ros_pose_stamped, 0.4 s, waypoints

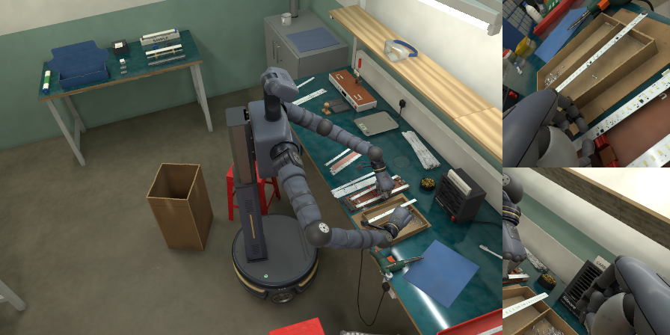R 542 -366 891, 53 47 -71, 53 47 71, 0, tips 21 44 80, 17 48 124, 6 43 74, -10 41 66, -22 39 60. L 542 -156 771, 2 -6 -100, -25 97 -6, 4, tips 18 -33 107, 18 -59 108, 7 -44 63, -10 -43 56, -22 -42 51. Base. Camera -104 -1379 2293, 1 72 -70, 99 -11 -10
right_pose: {position: {x: 0.5420, y: -0.3659, z: 0.8913}, orientation: {x: 0.379, y: 0.842, z: 0.348, w: 0.159}}
right_gripper: {position: 0.0000}
right_thumb: {thumb_x: 0.0212, thumb_y: 0.0438, thumb_z: 0.0803}
right_index: {index_x: 0.0174, index_y: 0.0477, index_z: 0.1241}
right_middle: {middle_x: 0.0060, middle_y: 0.0434, middle_z: 0.0744}
right_ring: {ring_x: -0.0101, ring_y: 0.0406, ring_z: 0.0660}
right_little: {little_x: -0.0224, little_y: 0.0389, little_z: 0.0598}
left_pose: {position: {x: 0.5416, y: -0.1563, z: 0.7711}, orientation: {x: -0.127, y: 0.991, z: -0.029, w: 0.007}}
left_gripper: {position: 0.0037}
left_thumb: {thumb_x: 0.0180, thumb_y: -0.0331, thumb_z: 0.1066}
left_index: {index_x: 0.0182, index_y: -0.0593, index_z: 0.1085}
left_middle: {middle_x: 0.0066, middle_y: -0.0445, middle_z: 0.0631}
left_ring: {ring_x: -0.0103, ring_y: -0.0426, ring_z: 0.0563}
left_little: {little_x: -0.0218, little_y: -0.0418, little_z: 0.0510}
base: {forward: 0.0000, left: 0.0000, turn_left: 0.000}

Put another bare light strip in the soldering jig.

right_pose: {position: {x: 0.5419, y: -0.3656, z: 0.8915}, orientation: {x: 0.379, y: 0.842, z: 0.348, w: 0.159}}
right_thumb: {thumb_x: 0.0212, thumb_y: 0.0438, thumb_z: 0.0799}
right_index: {index_x: 0.0173, index_y: 0.0478, index_z: 0.1242}
right_middle: {middle_x: 0.0058, middle_y: 0.0437, middle_z: 0.0747}
right_ring: {ring_x: -0.0100, ring_y: 0.0406, ring_z: 0.0659}
right_little: {little_x: -0.0222, little_y: 0.0390, little_z: 0.0601}
left_pose: {position: {x: 0.5416, y: -0.1565, z: 0.7696}, orientation: {x: -0.127, y: 0.991, z: -0.029, w: 0.008}}
left_gripper: {position: 0.0057}
left_thumb: {thumb_x: 0.0180, thumb_y: -0.0309, thumb_z: 0.1066}
left_index: {index_x: 0.0181, index_y: -0.0612, index_z: 0.1083}
left_ring: {ring_x: -0.0106, ring_y: -0.0421, ring_z: 0.0557}
left_little: {little_x: -0.0214, little_y: -0.0418, little_z: 0.0511}
base: {forward: 0.0001, left: 0.0000, turn_left: 0.000}
